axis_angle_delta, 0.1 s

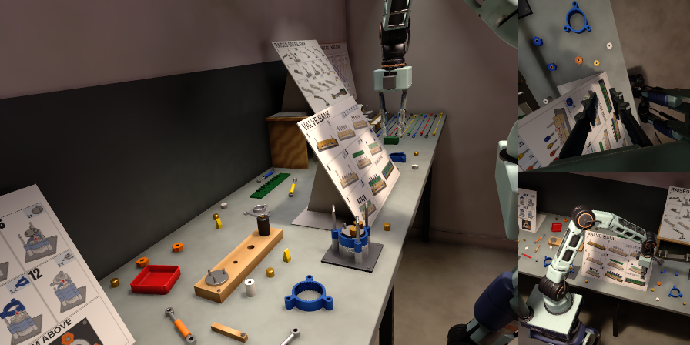R 347 -381 160, 0 0 -100, -100 6 0, 29. Base. Camera 167 706 411, 50 -80 -31, -86 -49 -12

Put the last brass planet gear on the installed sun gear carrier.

position: 0.1 -4.5 -1.2; rotation: -0.14 -0.06 -0.99 3.3; gripper: 2.9
base: 0.0 0.0 0.0
